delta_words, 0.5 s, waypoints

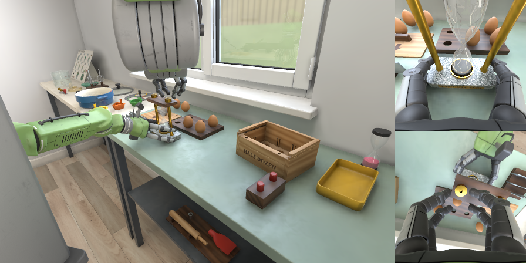R -107 204 777, 0 100 0, -88 0 47, 33, tips 18 -25 147, 18 25 147, -18 25 147, -18 -25 147. L -160 360 792, 66 42 62, 69 0 -73, 103, tips 18 64 149, 18 -55 151, -18 -73 146, -18 79 143. Base. Camera 390, -2 43 90, 100 4 0

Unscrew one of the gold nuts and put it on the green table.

R right 9 down 2 near 16 cw 63 close 1t500499500i500500500m500500500r500500500 L right 0 tipaway 0 close 17t500494501i500519501m500527506r500466509 B500500500
